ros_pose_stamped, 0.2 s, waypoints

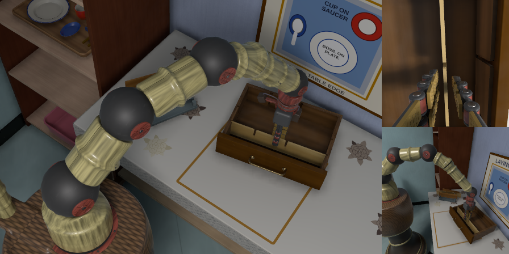R 661 -316 77, 0 0 -100, -100 -7 0, 22. Base. Camera -356 -478 1471, 53 25 -81, 46 -88 3
pose: {position: {x: 0.6611, y: -0.3159, z: 0.0766}, orientation: {x: 0.732, y: -0.681, z: -0.002, w: 0.001}}
gripper: {position: 0.0220}
base: {forward: 0.0000, left: 0.0000, turn_left: 0.000}

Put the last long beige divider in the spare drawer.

pose: {position: {x: 0.6607, y: -0.2860, z: 0.1294}, orientation: {x: 0.734, y: -0.679, z: 0.001, w: -0.003}}
gripper: {position: 0.0400}
base: {forward: 0.0000, left: -0.0001, turn_left: 0.000}
